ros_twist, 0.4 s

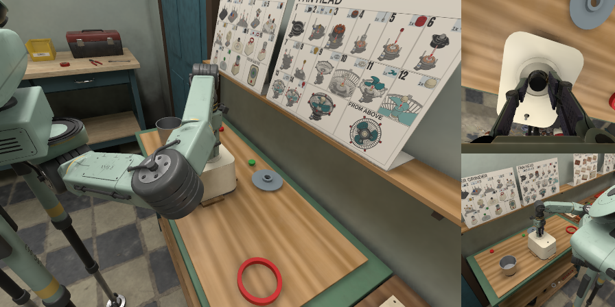R 614 5 169, 0 0 -100, 29 -96 0, 38. Base. Camera 365 -591 615, 40 71 -58, 88 -47 3

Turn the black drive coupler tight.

twist: {linear: {x: 0.000, y: 0.000, z: 0.000}, angular: {x: 0.00, y: 0.00, z: 2.08}}
gripper: {position: 0.038}
cmd_vel: {linear: {x: 0.000, y: 0.000}, angular: {z: 0.000}}
